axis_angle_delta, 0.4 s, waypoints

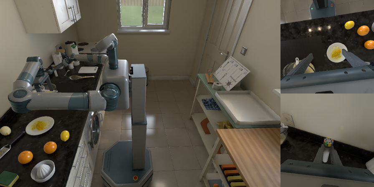R 789 -650 130, 87 24 -43, 26 -97 -1, 24. L 556 10 250, 0 0 -100, 0 100 0, 128. Base. Camera -58 998 950, -6 -81 -58, -100 6 2

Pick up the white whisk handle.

right position: 0.0 0.1 3.1; gripper: 1.4
left position: 0.0 0.0 3.1
